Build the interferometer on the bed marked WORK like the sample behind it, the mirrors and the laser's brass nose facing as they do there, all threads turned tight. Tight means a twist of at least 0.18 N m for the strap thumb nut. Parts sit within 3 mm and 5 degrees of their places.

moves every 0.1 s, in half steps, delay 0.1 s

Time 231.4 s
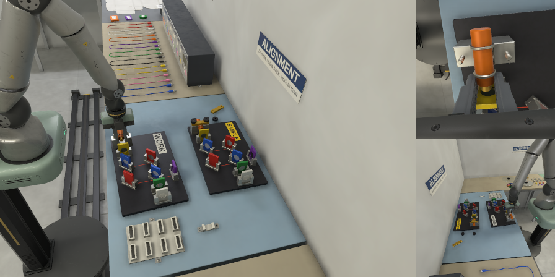C542 R430696460500600499594500533021e399556437

hold
hold
R502502499
R502506499
R501510502
R501508502
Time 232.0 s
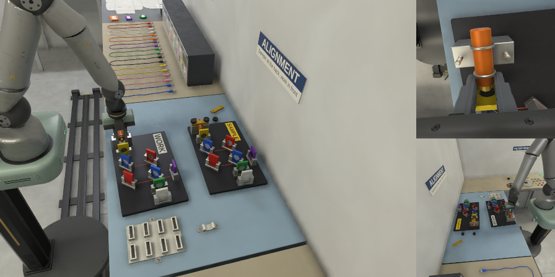C542 R430698460500600499594500533021e400557437

R500508500
R499508498
R500508500
R500508500
R500508500
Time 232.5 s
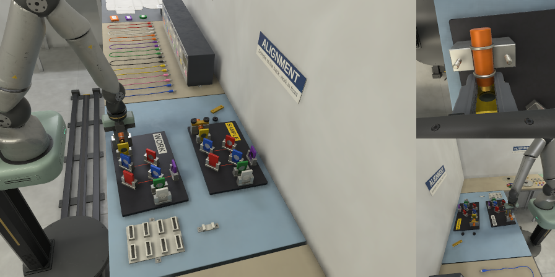C542 R430700460500600499594500533021e402558438

R500508500
R500508500
R500508500
R500508500
R500508500
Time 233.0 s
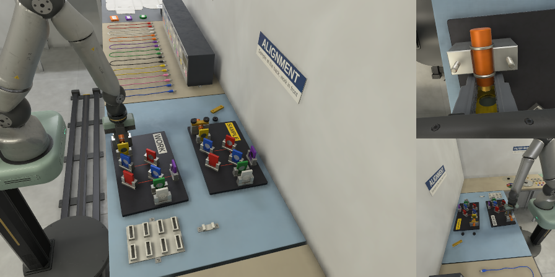C542 R430702460500600499594500533021e405559440

hold
hold
hold
R500500500500500500514
hold
hold
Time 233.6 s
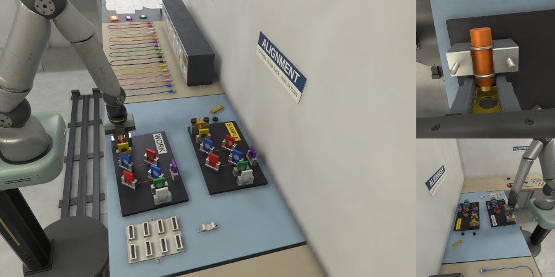C542 R430703460500600499594500533035e405560440

hold
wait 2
R500486500
R500468500
R500454500
R500448500
